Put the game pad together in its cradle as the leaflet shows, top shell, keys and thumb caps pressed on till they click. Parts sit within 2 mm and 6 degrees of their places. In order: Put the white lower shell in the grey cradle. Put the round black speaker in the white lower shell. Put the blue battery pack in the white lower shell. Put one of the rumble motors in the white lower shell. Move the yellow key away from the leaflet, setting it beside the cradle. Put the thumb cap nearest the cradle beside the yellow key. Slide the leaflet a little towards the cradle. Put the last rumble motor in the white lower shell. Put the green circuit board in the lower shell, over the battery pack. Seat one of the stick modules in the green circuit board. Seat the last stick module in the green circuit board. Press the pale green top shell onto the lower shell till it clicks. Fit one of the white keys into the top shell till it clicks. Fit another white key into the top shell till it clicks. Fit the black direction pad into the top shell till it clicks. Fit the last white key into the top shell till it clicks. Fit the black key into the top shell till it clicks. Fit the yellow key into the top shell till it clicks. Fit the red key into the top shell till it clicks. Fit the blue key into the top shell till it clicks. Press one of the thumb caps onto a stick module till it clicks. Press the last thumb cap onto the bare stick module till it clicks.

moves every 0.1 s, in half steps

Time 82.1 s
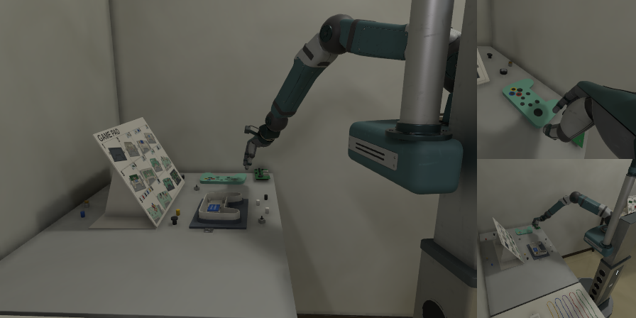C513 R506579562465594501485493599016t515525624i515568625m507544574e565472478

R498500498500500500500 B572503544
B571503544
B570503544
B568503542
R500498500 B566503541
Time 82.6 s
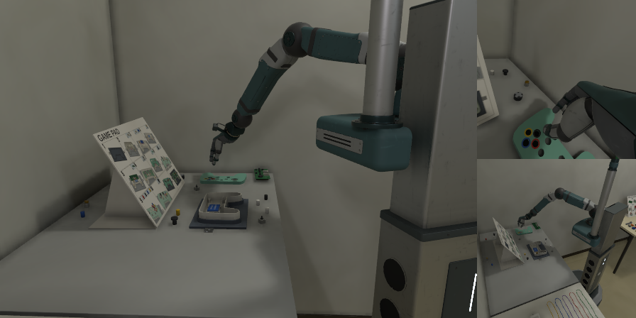C513 R470579581466594495468493594016t515525624i515568625m507544574e545472507

B563503539
B558502535
B552502531
B546502528
B540501525
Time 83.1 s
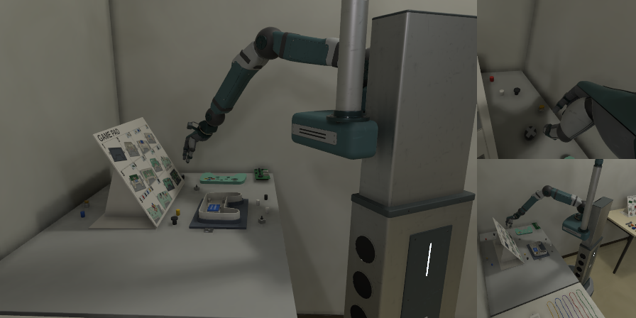C513 R442579590467594491456493590016t515525624i515568625m507544574e525472528

R502500500 B533501520
B526501516
R502498500 B518501511
B510501505
hold
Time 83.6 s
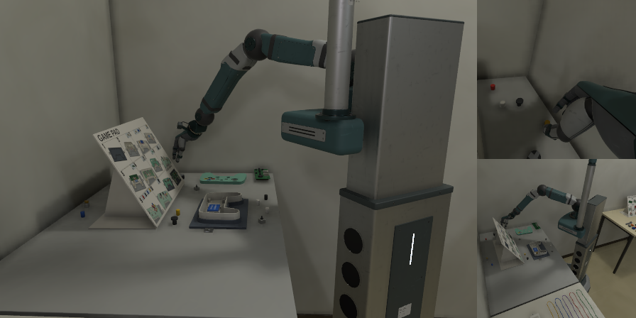C513 R433579594467594489452493588016t515525624i515568625m507544574e517472536

hold
hold
hold
hold
hold
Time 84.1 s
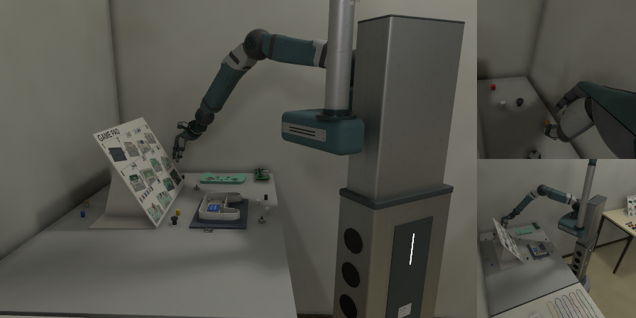C513 R433579594467594489452493588016t515525624i515568625m507544574e517472536

hold
hold
hold
R498498500504494496500 B500500500
R496496500509486491500
R492500499509480483500
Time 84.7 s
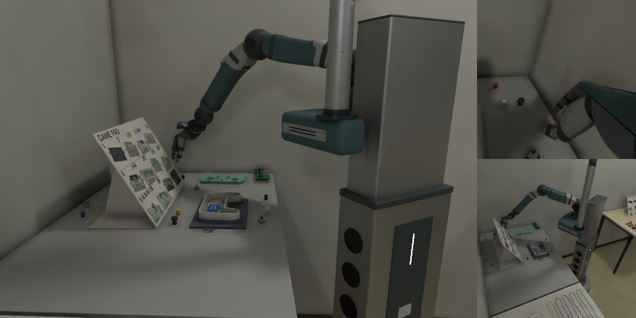C513 R432579594471595491448492585016t515525624i515568625m507544574e517472536

R492506499509476479500
R492510501510474477500
R494514506510474477500
R495512512511474479500
R497510514513474483500
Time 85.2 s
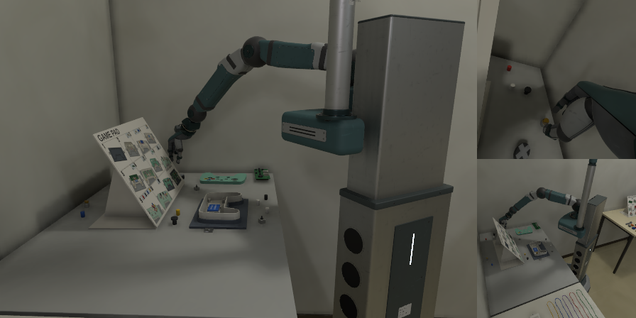C513 R431582595493600496428498569016t515525624i515568625m507544574e515479536

R497512514511480487500
R499516510507486490500
R500512504
R500504502502498500500
hold
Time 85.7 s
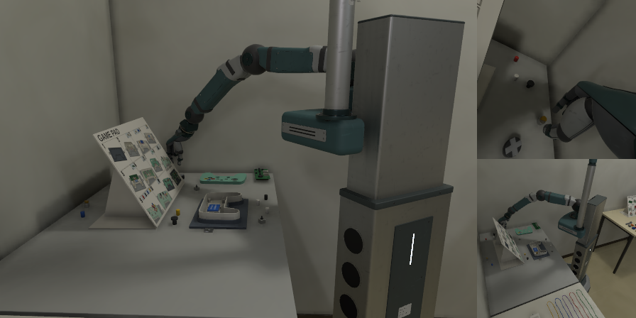C513 R431584598500600501421500561016t515525624i515568625m507544574e514484537

hold
R496516504
R492532505
R492536505
R494532504
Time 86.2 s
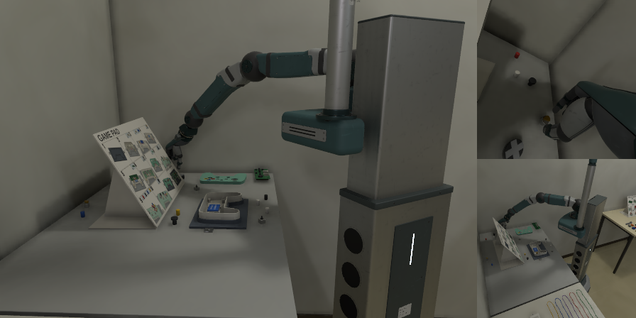C513 R430589598500600501421500561016t515525624i515568625m507544574e514490537

R498530502
R500526502
R500514502
hold
hold
Rt500505500i500495500
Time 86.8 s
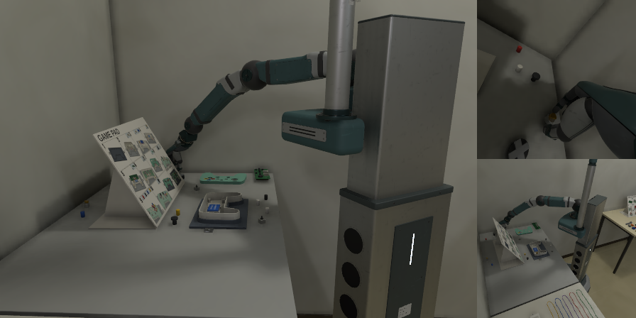C513 R430595599500600501421499561016t515525624i515568625m507544574e514496537

hold
Ri500495500
Rt500504500i500495500
Rt500504500i500495500
Rt500504500i501495500
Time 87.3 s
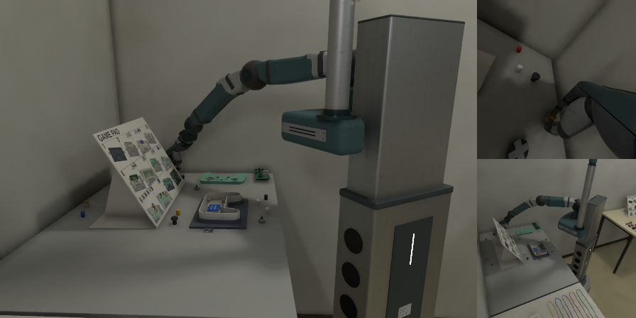C513 R430595599500600501421499561007t515531624i515561626m507544574e514496537

Rt500501499i500498499
Rt500505498i501494498m500500498
Rt501509497i502491497m500500497
Rt501510497i502490497m500500497
Rm500500497
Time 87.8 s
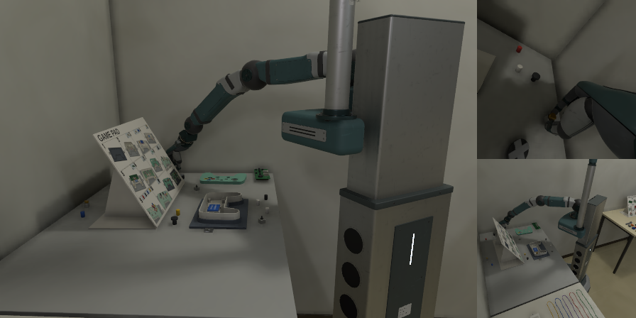C513 R430595599500600501421499561005t515532624i516559625m507544572e514496537

Rt501510498m500500497
Rm500500497
Rm500500497
hold
R500496498m500500497
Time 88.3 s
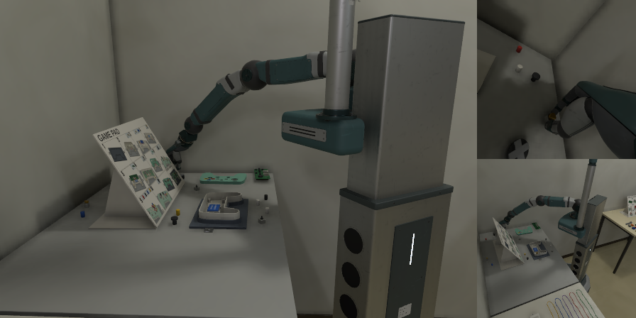C513 R430595599500600501421499561005t515532624i516560625m507544568e514496537

R502474498
R507452492m500500497
R524450464498498498500
R545460433496496496500m500501498
R558470416496494494500
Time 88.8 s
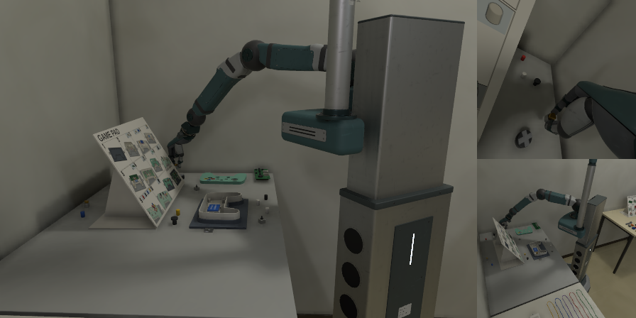C513 R435585591501600501420500560005t515532624i516560625m507544564e515477535

R562480410496494494500
R564488410496494494500
R564492410496492494500
R562494408496492494500
R562494406494492494500
